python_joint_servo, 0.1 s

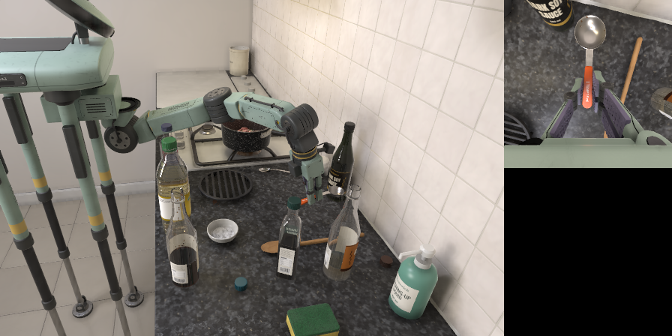R joints 14 111 91 57 -91 -99 99, 755 -423 1002, 29 6 -96, 21 -98 0, 14. Torso joints 617. Base. Camera 382 -1171 1581, 21 83 -52, 97 -23 3
arm.servo_j([0.236, 1.930, 1.580, 0.999, -1.583, -1.720, 1.723])
arm.gripper.move(0.014)
torso.move(0.617)
base.move(0.000, 0.000, 0.000)

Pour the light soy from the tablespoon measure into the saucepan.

arm.servo_j([0.245, 1.876, 1.590, 1.006, -1.543, -1.667, 1.738])
arm.gripper.move(0.010)
